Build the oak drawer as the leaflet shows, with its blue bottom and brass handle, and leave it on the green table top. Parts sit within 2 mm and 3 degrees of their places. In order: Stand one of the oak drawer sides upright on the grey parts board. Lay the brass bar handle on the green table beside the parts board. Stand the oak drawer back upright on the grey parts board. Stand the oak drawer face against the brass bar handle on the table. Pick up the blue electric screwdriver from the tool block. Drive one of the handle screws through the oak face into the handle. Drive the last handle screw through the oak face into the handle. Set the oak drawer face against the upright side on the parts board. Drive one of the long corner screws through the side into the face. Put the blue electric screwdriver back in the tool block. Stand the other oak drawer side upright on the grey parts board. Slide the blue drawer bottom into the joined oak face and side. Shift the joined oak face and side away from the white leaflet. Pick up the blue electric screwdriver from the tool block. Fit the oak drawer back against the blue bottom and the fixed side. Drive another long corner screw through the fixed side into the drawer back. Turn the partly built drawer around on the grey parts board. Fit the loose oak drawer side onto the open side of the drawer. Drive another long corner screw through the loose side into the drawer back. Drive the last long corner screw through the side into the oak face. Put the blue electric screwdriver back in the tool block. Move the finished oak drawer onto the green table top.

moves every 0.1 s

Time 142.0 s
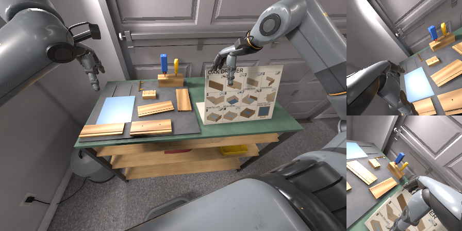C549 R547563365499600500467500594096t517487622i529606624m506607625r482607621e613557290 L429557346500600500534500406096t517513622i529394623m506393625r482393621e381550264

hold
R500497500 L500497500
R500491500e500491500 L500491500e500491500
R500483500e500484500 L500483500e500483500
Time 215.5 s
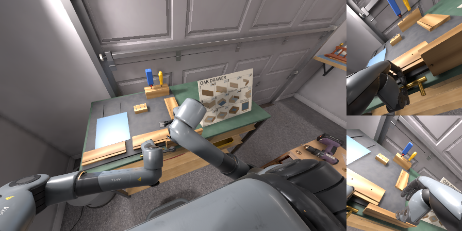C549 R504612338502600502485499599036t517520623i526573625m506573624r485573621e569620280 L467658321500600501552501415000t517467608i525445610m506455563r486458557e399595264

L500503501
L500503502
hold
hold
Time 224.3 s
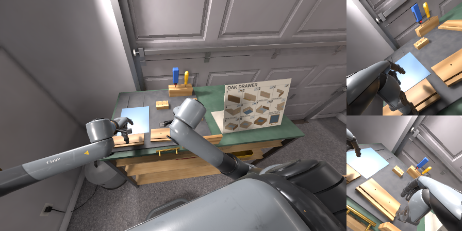C549 R504612338503600502485499599036t517520623i526573625m506573624r485573621e569620280 L436633339506600504513503401071t517509623i529397624m506446605r487460589e375567248

Lm500455520r495439534
Lm500474502r496454508
Lm500488499r498479498
Lr499491498
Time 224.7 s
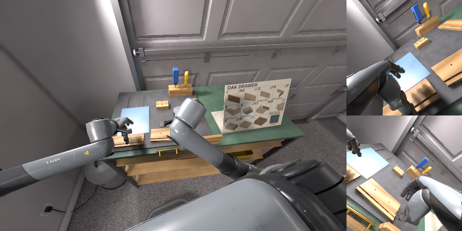C549 R504612338502600502485499599036t517520623i526573625m506573624r485573621e569620280 L436633339506600504513503401096t517512622i529394623m506397624r482397622e375567248

L500506500t500495501i500504501m500502500r500502499
L500520500t500494502r500504499
L500530500i500505501
L500527500t500498501r500502500
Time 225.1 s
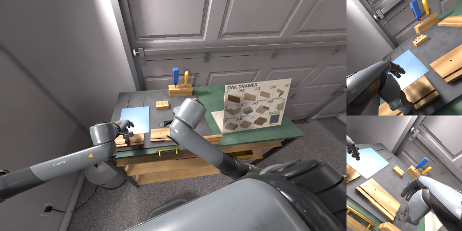C549 R504612338502600502485499599036t517520623i526573625m506573624r485573621e568620280 L436640339506600503513503401093t517508623i529398625m506399624r483399621e376571248

L500517500r500501500
L501508500
hold
hold
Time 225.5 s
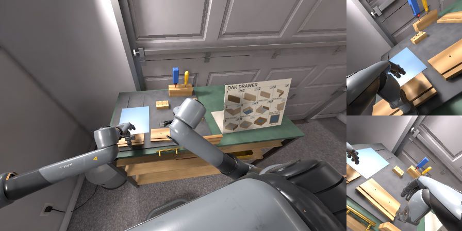C549 R504612338502600502485499599036t517520623i526573625m506573624r485573621e568620280 L436645339506600504513503401091t517507624i528400625m506399624r483400621e377574248

hold
L500500499
L501502499500501500500
L502504499
L503505498500501500500
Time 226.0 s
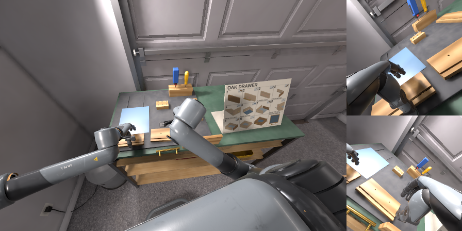C549 R504612338502600502485499599036t517520623i526573625m506573624r485573621e569620280 L436646339506600504512503401091t517507624i528400625m506399624r483400621e377575248

L503505498
L502505499
L501506500
L500506500500501500500
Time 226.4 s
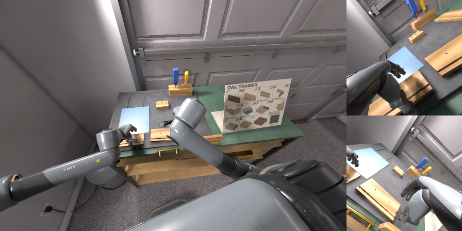C549 R504612338502600502485499599036t517520623i526573625m506573624r485573621e569620280 L437648338506600503512503401091t517507624i528400625m506399624r483400621e378576248

L500505500
L500505500
L500506500
L500506500e501501501
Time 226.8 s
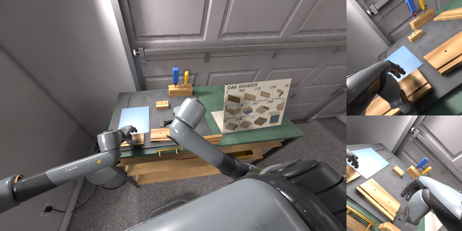C549 R504612338502600502485499599036t517520623i526573625m506573624r485573621e569620280 L437651338506600503511503401091t517507624i528400625m506399624r483400621e378577248

L500506500e501500502
L500505500
L500506499
L500506500
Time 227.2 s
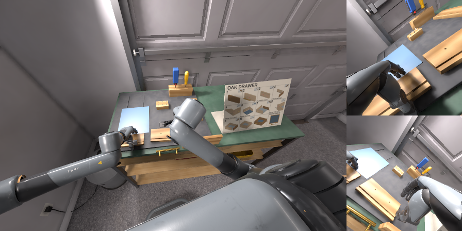C549 R504612338502600502485499599036t517520623i526573625m506573624r485573621e569620280 L437653338506600503511503401091t517507624i528400625m506399624r483400621e379578249

L500500500
hold
hold
hold
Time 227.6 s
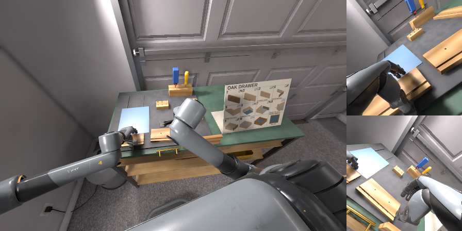C549 R504612338503600502486499599036t517520623i526573625m506573624r485573621e569620280 L437653338506600504511503401091t517507624i528400625m506399624r483400621e379578249

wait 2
Lm500501500r500501500
Lt500496500i500505500m500505500r500505500
hold
Lt500496500i500504500m500506500r500505500
